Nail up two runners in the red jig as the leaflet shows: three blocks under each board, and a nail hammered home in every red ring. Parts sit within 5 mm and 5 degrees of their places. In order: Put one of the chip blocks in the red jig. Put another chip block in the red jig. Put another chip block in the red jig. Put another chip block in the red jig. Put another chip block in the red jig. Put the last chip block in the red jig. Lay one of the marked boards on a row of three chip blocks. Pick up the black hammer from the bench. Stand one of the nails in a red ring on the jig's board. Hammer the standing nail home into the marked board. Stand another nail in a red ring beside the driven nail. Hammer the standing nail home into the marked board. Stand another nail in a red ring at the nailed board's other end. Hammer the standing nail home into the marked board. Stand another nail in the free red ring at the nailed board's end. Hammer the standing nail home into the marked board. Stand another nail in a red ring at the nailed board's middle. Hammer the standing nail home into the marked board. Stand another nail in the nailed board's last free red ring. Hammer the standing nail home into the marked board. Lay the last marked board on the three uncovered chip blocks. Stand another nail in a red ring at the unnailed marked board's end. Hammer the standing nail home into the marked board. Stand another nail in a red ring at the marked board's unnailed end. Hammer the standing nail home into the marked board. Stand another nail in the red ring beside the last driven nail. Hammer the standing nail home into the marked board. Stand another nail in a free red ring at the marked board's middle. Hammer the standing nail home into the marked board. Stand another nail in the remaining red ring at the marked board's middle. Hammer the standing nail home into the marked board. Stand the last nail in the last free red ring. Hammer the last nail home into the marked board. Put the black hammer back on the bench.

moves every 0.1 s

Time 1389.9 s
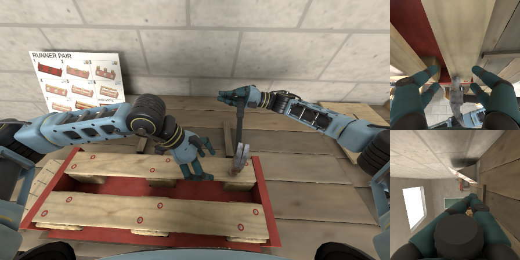C551 R528584368402497520496600498000t519524626i519534641m481514640r481488640e606560286 L508594296557582493513500599059t519538631i519462631m481462631r481538631e402562289 E500550

R509413504469498507500i500463494m500494499e504461501
R493551491514501495500i500458492m500495499e498524500
R480661483551505487500t500532464i500455491m500496500e488576502
R477684481561506485500m500496500e472592503
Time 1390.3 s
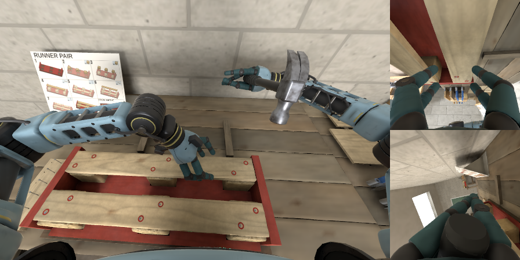C551 R530566370402496519492597477000t519525626i519535641m481513640r481490640e606559288 L508594297557582493513500599059t519538631i519462631m481462631r481538631e402561290 E500550

R489581488528504493500i500450490m500497500e489542500
R505443501481499503500i500445487e511471499
R519338512449496511500i500442485m500499500r500502500e522419501
R523313515440495513500i500440483m500501500r500502500e509412504
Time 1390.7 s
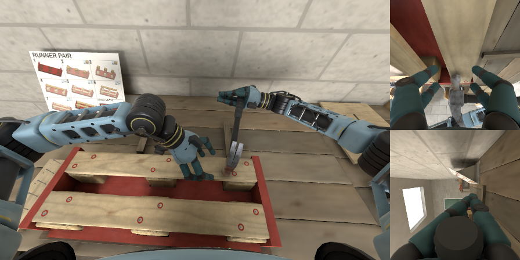C551 R529577369402496521494599491000t519523627i519532641m481523641r481489640e606560286 L508594296557582493513500599059t519538631i519462631m481462631r481538631e402561289 E500550

R509413504469497507500i500455491m500493499e503460502
R492551491514501495500i500453489m500492499e497525502
R479661483550504487500i500450488m500493499e488577501
R478685480561505485500i500447487r500498500e472592503
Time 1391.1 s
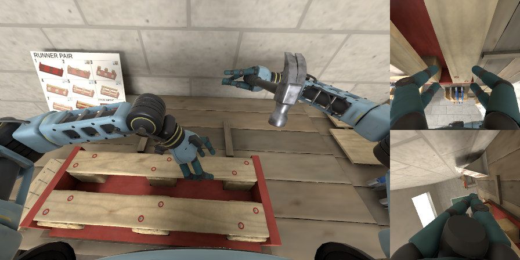C551 R530565370402497519492597476000t519524626i519534641m481514640r481488640e606559287 L508594297557582493513500599059t519538631i519462631m481462631r481538631e402561290 E500550

R490582489528504494500i500444485m500499500r500501500e488541500
R503453500484500503500t500532464i500442484m500495499e510474499
R511416506471499503500i500439482r500505499e518455499
R509458506480500500500r500504499e506473503
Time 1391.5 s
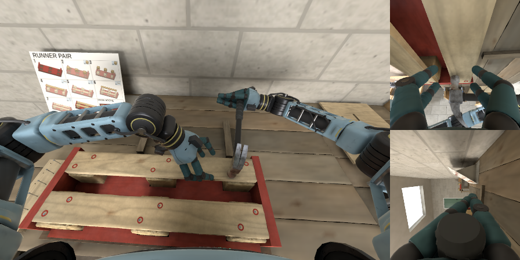C551 R528583368402497520496600496000t519523627i519532641m481518641r481488640e606563286 L508594296557582493513500599059t519538631i519462631m481462631r481538631e402561289 E500550

R504501504489500498500i500438479m500494499r500501500e496496505
R501511503m500495499r500501500e495501505
R499502500497500499500i500438478e498501502
Rm500493499e500497501
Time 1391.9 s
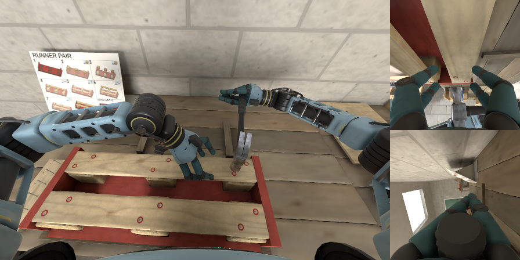C551 R529584369402500520498600491000t519522627i519532641m481517640r481489640e605562287 L508594296557582493513500599059t519538631i519462631m481462631r481538631e402561289 E500550

Ri500440480m500493499r500499500
Ri500438478m500492499
Ri500440480m500491499
Ri500438478m500490499r500499500
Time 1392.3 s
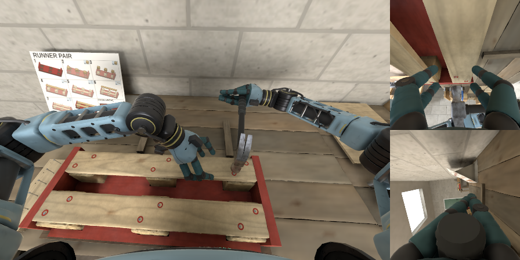C551 R529584369402500521498600492000t519522628i519531641m481518641r481489640e605562287 L508594296557582493513500599059t519538631i519462631m481462631r481538631e402561289 E500550

R500498499i500440480m500489498
Ri500438478m500484497 L496499499500500501500t500489500i500511500m500511500r500489500
Ri500440480m500483496 L489498502500499504500t500488500i500512500m500512500r500488500
R497496499494500499500i500438478 L477497506501498508500t500488500i500512500m500512500r500488500
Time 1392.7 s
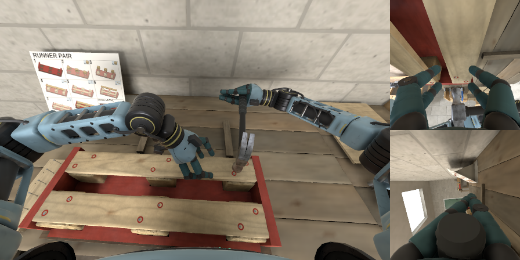C551 R529583369402500521498600492000t519522628i519531641m481515640r481489640e605562287 L507594297556582493513500599049t519532631i519467631m481467631r481533631e401561289 E500550

R493491500493500500500i500440480m500485497 L462497510501496513500t500488500i500512500m500512500r500488500
R487481501491501500500i500438478m500487497 L451496513502495518500t500488500i500512500m500512500r500488500
R480469502488501501500i500440480 L444495514501495520500t500498499i500504499m500504499r500497499
R474459503485501502500i500438478m500487497e495480508 L442494515501495522500t500490497i500516495m500516495r500484495
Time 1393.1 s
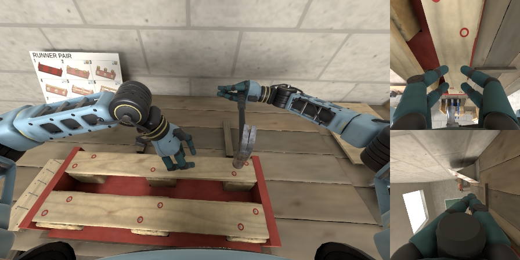C551 R526578370402500521497599488000t519522628i519531641m481510640r481489640e605560287 L491593301540592497507501600020t519517631i519481631m481481631r481519631e396556285 E500550

R471454504483501502500i500440480e493477509 L441494516501495522500t500498499i500503499m500503499r500497499
R469452505483502503500i500438478e491476510 L441495516502495522500t500489496i500516494m500516494r500485494
R469452505483502502500i500440480m500489497e489475511 L441495516502495522500t500501502i500498502m500498502r500502502
R474459503485501502500i500438478m500488497e489477510 L451496513501495519500t500497499i500507498m500507498r500494498e494492494
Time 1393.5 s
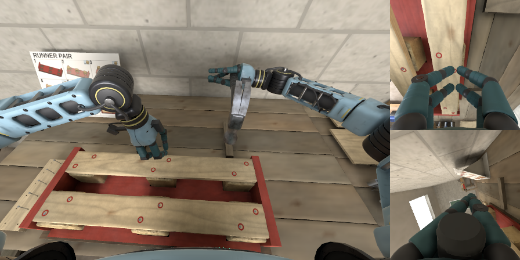C551 R515563372403500522494596474000t519522628i519531641m481510640r481489640e602554290 L470591307516599499501500600002t519510628i519492628m481492628r481509627e391551280 E500550

R483474501489501501500i500440480e491484507 L469497508501497513500t500504503i500493504m500493504r500506504e497495497
Ri500438478m500489497e496491503 Li500495502m500495502
Ri500440480
R501498498495500500500i500438478 L501499499500500501500i500497501m500497501
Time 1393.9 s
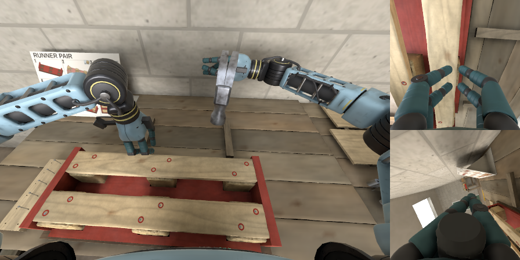C551 R511557372403500523492595469000t519522628i519531641m481509639r481488640e601550292 L462591309506600500498500600011t519514631i519487631m481487630r481513631e390550279 E500550

Ri500440480m500490497
Ri500438478m500491497
Ri500440480m500492498
Ri500438478m500491497
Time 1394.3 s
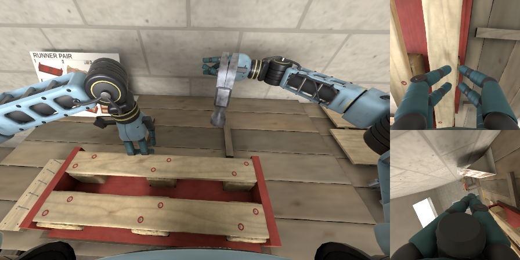C551 R511557372403500523492595468000t519522628i519531641m481507639r481488640e601550292 L462591309505600500498500600012t519514631i519486631m481486631r481514631e390549279 E500550

Ri500440480
R501499498i500438478m500491498
Ri500440480m500492498
Ri500438478
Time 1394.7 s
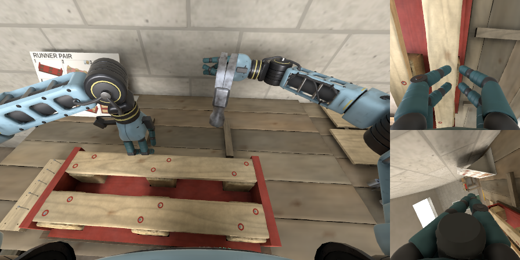C551 R511557372403500523492595468000t519522628i519531641m481508639r481488640e601550292 L462591309505600500498500600012t519514631i519486631m481486631r481514631e390549279 E500550

Ri500440480m500492498
Ri500438478
R500498498i500440480 L500500499
Ri500438478
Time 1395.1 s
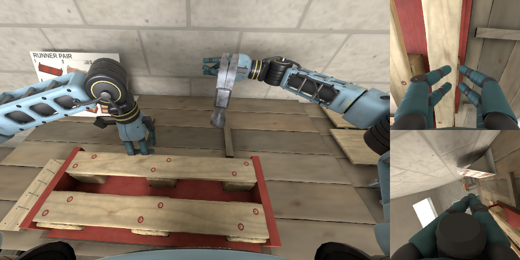C551 R512557372403500523492595468000t519522628i519531641m481508639r481488640e601550291 L462591309505600500498500600012t519514631i519486631m481486631r481514631e390549279 E500550

Ri500440480 B500504500
Ri500438478m500493499 B500512499
Ri500440480 B500521498
Ri500438478m500494499 B499530498
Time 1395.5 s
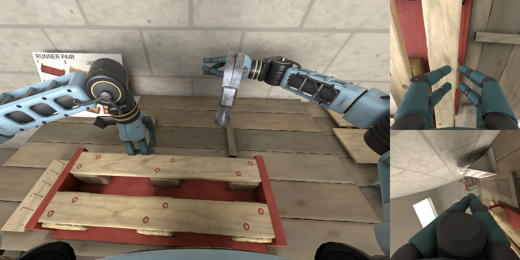C551 R511557372403499523492595468000t519522628i519531641m481512640r481488640e601550292 L462591309505600500498500600012t519514631i519486631m481486631r481514631e390550279 E500550

Ri500440480m500494499 B499539497
Ri500438478m500494499 B499547497
Ri500440480 B500554496
Ri500438478 B500559496
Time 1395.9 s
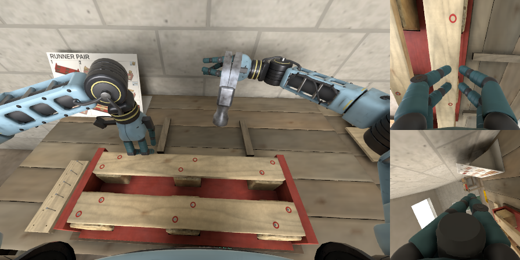C551 R511557372403500523492595468000t519522628i519531641m481515641r481488640e603550292 L462591309505600500498500600012t519514631i519486631m481486631r481514631e392550279 E500550

Ri500440480m500490498 B500564495
Ri500438478 B499568495
Ri500440480m500490498 B499570495
Ri500438478m500488497 B499571495
